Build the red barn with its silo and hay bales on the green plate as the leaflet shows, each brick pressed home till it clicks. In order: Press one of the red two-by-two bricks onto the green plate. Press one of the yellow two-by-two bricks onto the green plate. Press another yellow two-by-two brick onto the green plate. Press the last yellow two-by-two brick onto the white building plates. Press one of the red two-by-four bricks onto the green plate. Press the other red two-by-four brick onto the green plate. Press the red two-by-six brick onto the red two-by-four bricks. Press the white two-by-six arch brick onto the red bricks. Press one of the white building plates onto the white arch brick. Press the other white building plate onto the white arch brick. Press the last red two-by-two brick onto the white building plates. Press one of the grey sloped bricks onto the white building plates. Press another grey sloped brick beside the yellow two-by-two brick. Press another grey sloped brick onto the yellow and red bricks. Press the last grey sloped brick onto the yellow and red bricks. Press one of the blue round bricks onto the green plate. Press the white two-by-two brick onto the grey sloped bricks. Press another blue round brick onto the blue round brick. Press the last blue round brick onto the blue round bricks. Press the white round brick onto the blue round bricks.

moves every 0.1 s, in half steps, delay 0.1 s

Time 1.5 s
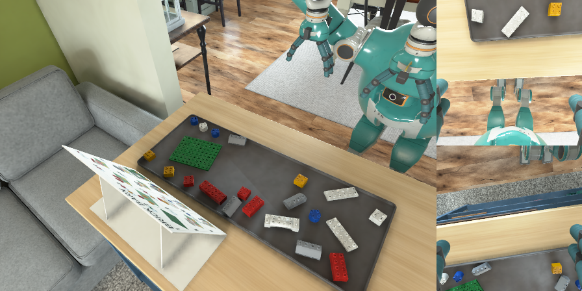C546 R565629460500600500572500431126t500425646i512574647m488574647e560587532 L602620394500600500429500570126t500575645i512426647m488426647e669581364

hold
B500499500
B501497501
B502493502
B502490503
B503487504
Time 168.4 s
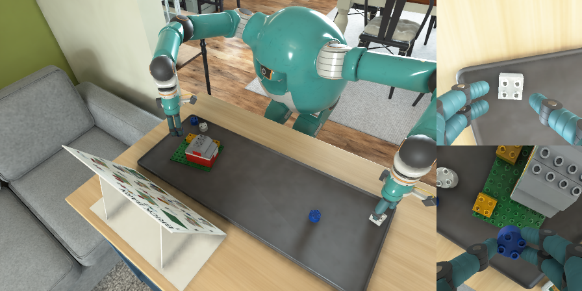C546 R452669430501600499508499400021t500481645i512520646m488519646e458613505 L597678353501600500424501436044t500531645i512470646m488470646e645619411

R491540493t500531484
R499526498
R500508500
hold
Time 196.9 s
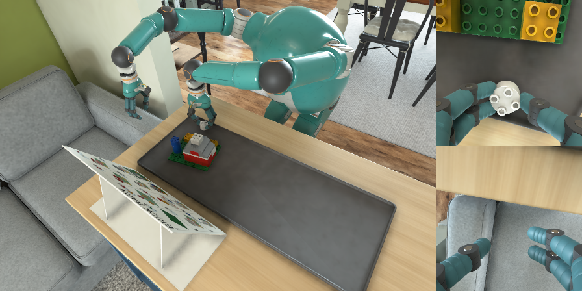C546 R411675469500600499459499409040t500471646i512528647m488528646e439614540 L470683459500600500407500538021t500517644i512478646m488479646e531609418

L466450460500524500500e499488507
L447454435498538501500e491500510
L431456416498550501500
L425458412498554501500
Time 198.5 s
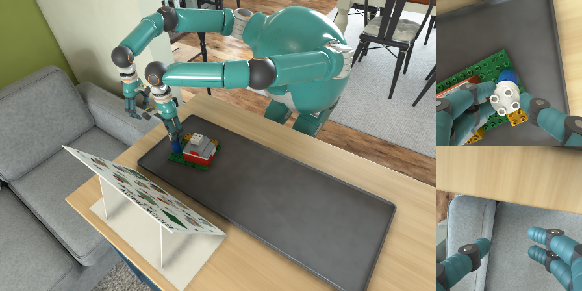C546 R411675469500600499459499409040t500471646i512528647m488528646e439614540 L446670432500600495443504582021t500517644i512478646m488479646e521614429

hold
hold
hold
L501500502
hold
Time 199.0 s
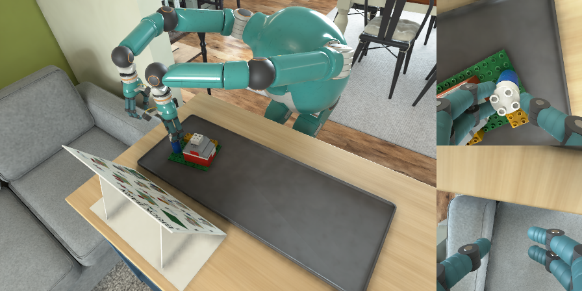C546 R411675469500600499459499409040t500471646i512528647m488528646e439614540 L446670432500600495443504582021t500517644i512478646m488479646e521615429

L500502500
hold
hold
L500510500t500470485
L500518500
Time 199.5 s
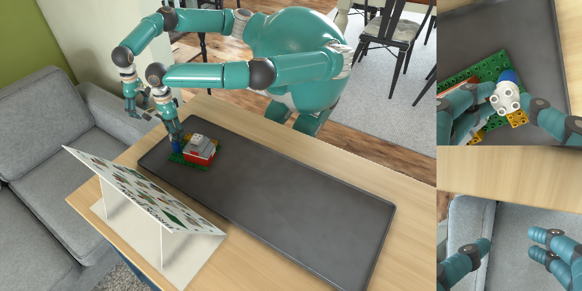C546 R411675469500600499459499409040t500471646i512528647m488528646e439614540 L446670432500600495443504582021t500517644i512478646m488479646e521615429

L500522500
L500526500
L500526500
L500528500t500469483i500525490
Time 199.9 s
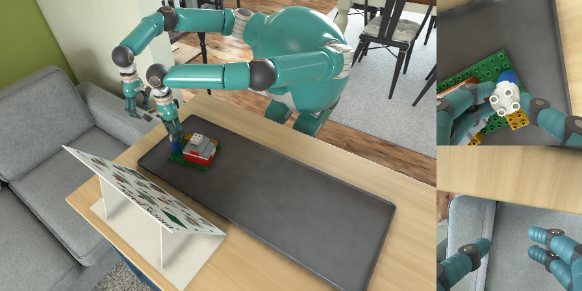C546 R412675470500600499459499409040t500471646i512528647m488528646e439614540 L446671432499600495443504582021t500517644i512478646m488480646e521615429

hold
L500526500
L499518498
L500508500
L500508500
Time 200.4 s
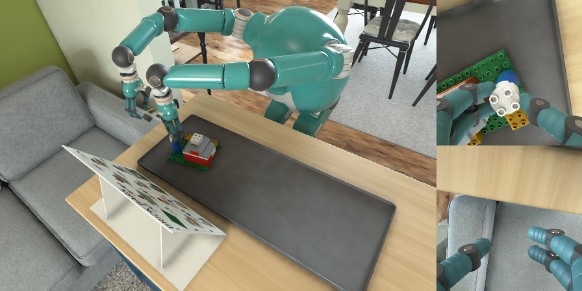C546 R411675470500600499459499409040t500471646i512528647m488528646e439614540 L446671432500600495443504582021t500517644i512478646m488479646e521615429

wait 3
L500504500t500476489i500520493m500520493
L500500500t500492497i500507498m500507498
L500498500t500501500i500499500m500499500
L500492500t500502500i500498500m500498500
L502472499t500503500i500497500m500497500
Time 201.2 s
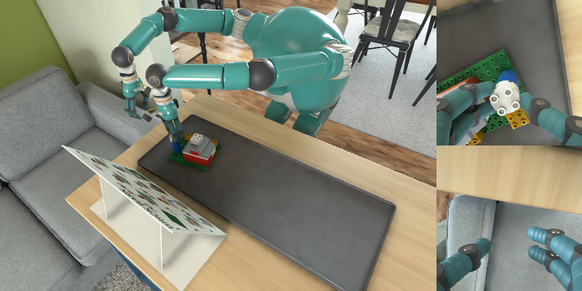C546 R411675469500600499459499409040t500471646i512528647m488528646e439614540 L446671432500600495443504582024t500518645i512477646m488478646e521615429

L507452497t500503500i500496500m500497500
L528442489t500515500i500488500m500488500
L552446479502500499500t500517500i500487500m500487500
L580456467t500514500i500491500m500489500
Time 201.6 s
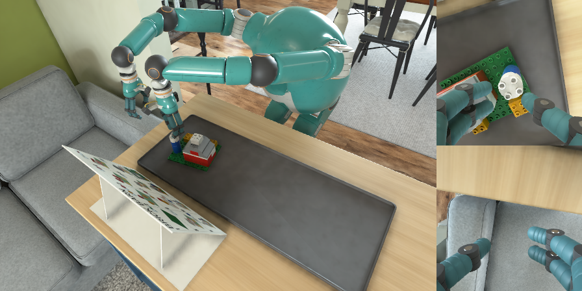C546 R411675470500600499459499409040t500471646i512528647m488528646e439614540 L449662431500600495443504582035t500524645i512472646m488473647e523610427

L602470458502500499500
L614476456504500500500e610468414
L617478454t500502501i500499500
L619478453504500498500
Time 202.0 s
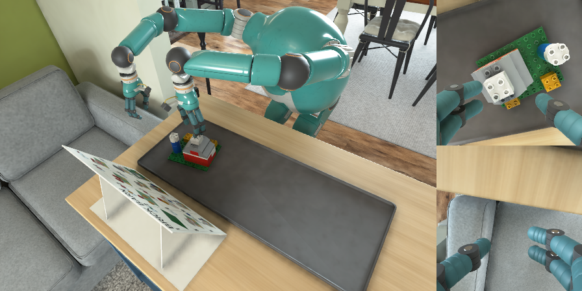C546 R411675469500600499459499409040t500471646i512528647m488528646e439614540 L469655423500600497443502582058t500538645i512463646m488463647e543602410

L617480454
L610486457504500498500
L595494463
L569506474
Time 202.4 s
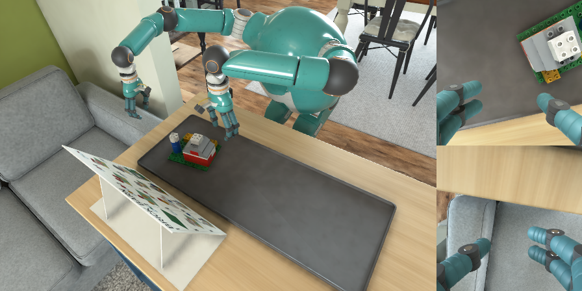C546 R411675469500600499459499409040t500471646i512528647m488528646e439614540 L494650413499600499443501582059t500539646i512463646m488463647e567601397

L541512485
L519510492
hold
hold
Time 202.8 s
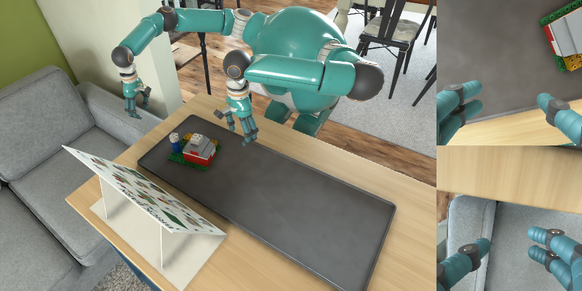C546 R411675469500600499459499409040t500471646i512528647m488528646e439614540 L504652408500600499443500582060t500539646i512463646m488463647e578602394

hold
hold
hold
hold
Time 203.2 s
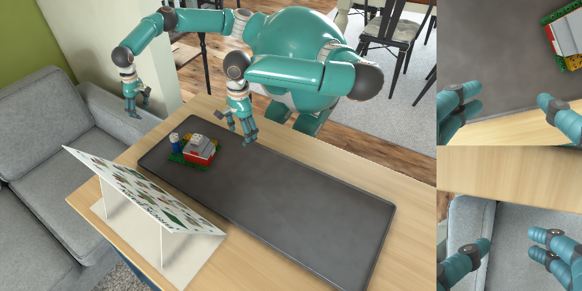C546 R411675469500600499459499409040t500471646i512528647m488528646e439614540 L504652408500600499443501582060t500539646i512463646m488463647e578602394

hold
hold
hold
hold
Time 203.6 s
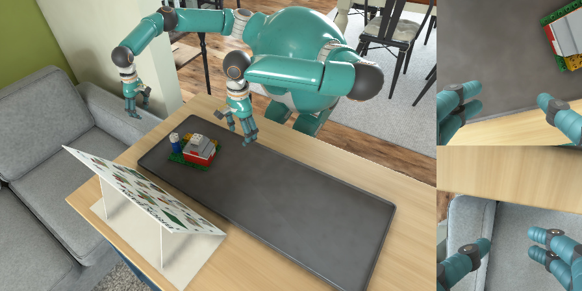C546 R411675469500600499459499409040t500471646i512528647m488528646e439614540 L504652408500600499443501582060t500539646i512463646m488463647e578602394

done
